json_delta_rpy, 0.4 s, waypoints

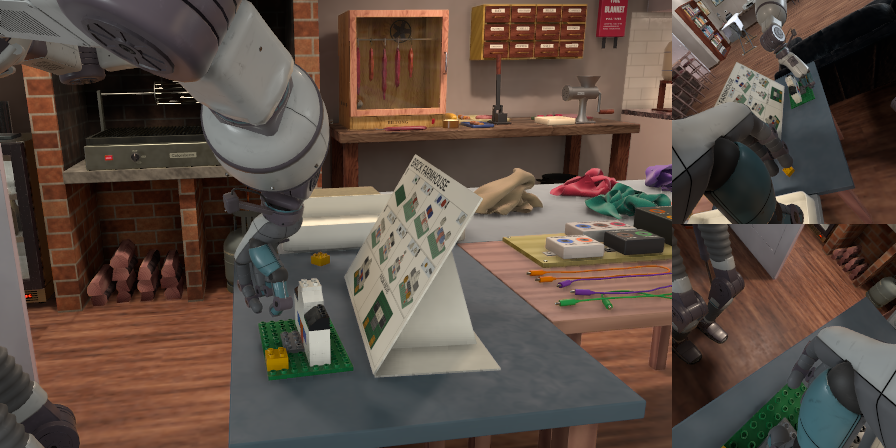R 438 -266 836, 5 -26 -97, -14 95 -26, 32, tips 24 22 137, 24 95 138, 9 54 92. L 582 297 1106, 0 1 -100, -1 100 1, 46, tips 22 -25 153, 33 -91 155, 9 -91 154. Base. Camera 166 -1130 1224, 40 88 -26, 91 -42 -2

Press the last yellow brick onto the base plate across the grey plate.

{"right": {"position": {"x": 23.8, "y": 99.2, "z": 0.0}, "rotation": {"roll": -11.5, "pitch": -1.8, "yaw": 24.6}, "thumb": {"thumb_x": -0.3, "thumb_y": 0.2, "thumb_z": -0.5}, "index": {"index_x": -0.2, "index_y": 0.0, "index_z": 0.0}, "middle": {"middle_x": 0.0, "middle_y": 0.0, "middle_z": 0.9}}, "left": {"position": {"x": -0.8, "y": -0.5, "z": 1.0}, "rotation": {"roll": -0.1, "pitch": -0.1, "yaw": 0.0}, "thumb": {"thumb_x": 0.2, "thumb_y": -0.1, "thumb_z": 0.0}, "middle": {"middle_x": 0.0, "middle_y": 0.1, "middle_z": 0.0}}, "base": {"forward": 0.6, "left": 0.0, "turn_left": 0.0}}
